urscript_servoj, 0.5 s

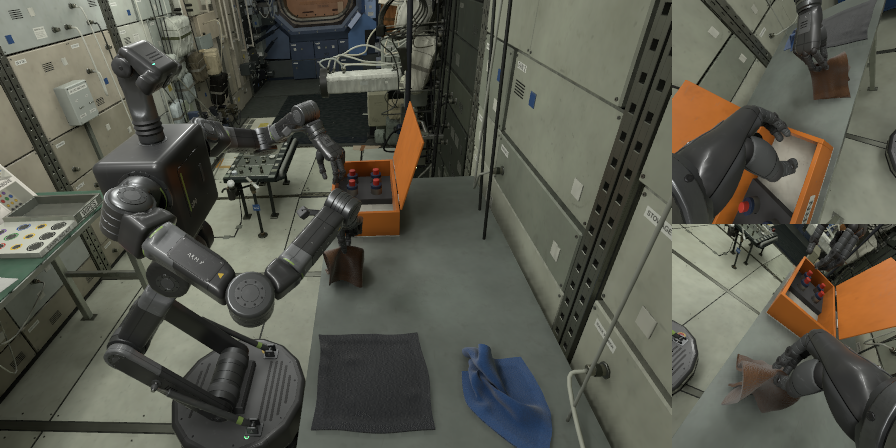R joints 62 25 -59 91 82 -75 -33, 461 -8 121, 0 0 -100, 4 100 0, 3, tips 14 34 125, 25 52 126, 4 52 125, -10 43 56, -22 42 51. L joints 39 59 -20 122 77 -84 2, 413 252 211, 0 0 -100, -75 66 0, 36, tips 15 -22 124, 24 -72 125, 6 -72 125, -10 -40 66, -21 -39 60. Torso joints 319. Base. Camera 531 -920 797, -8 83 -55, 100 5 -7
servoj([1.0767, 0.4295, -1.0266, 1.5865, 1.4347, -1.3038, -0.5755]) # right
rq_move(248) # right
set_thumb([0.014, 0.034, 0.125]) # right
set_index([0.025, 0.052, 0.126]) # right
set_middle([0.004, 0.052, 0.125]) # right
set_ring([-0.010, 0.043, 0.056]) # right
set_little([-0.022, 0.042, 0.051]) # right
servoj([0.6857, 1.0211, -0.3479, 2.1211, 1.3399, -1.4598, 0.0421]) # left
rq_move(160) # left
set_thumb([0.015, -0.022, 0.124]) # left
set_index([0.024, -0.072, 0.125]) # left
set_middle([0.006, -0.072, 0.125]) # left
set_ring([-0.010, -0.040, 0.066]) # left
set_little([-0.021, -0.039, 0.060]) # left
set_torso([0.319])
set_base([0.000, 0.000, 0.0000])

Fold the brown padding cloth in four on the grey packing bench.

servoj([1.1124, 0.4357, -1.0165, 1.6522, 1.2896, -1.2812, -0.2370]) # right
rq_move(255) # right
set_thumb([0.017, 0.061, 0.114]) # right
set_index([0.021, 0.039, 0.121]) # right
set_middle([0.005, 0.042, 0.120]) # right
set_ring([-0.010, 0.043, 0.055]) # right
rq_move(159) # left
set_thumb([0.015, -0.021, 0.124]) # left
set_ring([-0.010, -0.040, 0.065]) # left
set_base([0.000, 0.000, -0.0004])
